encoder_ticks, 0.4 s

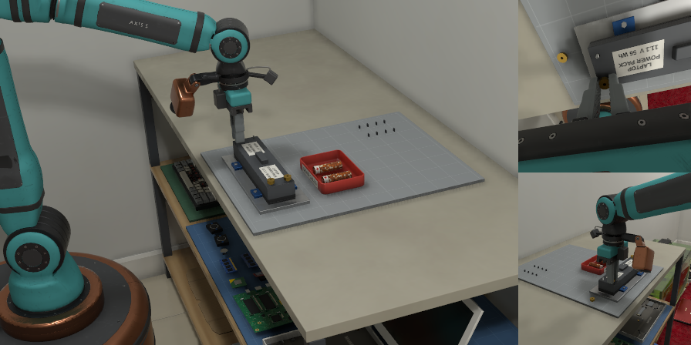R joints 1 -8 117 0 71 165, 559 -10 74, 0 0 -100, 24 -97 0, 14. Camera 541 -1786 898, 3 89 -46, 100 -7 -7
2059,1959,3378,2045,2854,3930,14

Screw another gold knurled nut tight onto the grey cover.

2060,1958,3378,2046,2854,3404,29
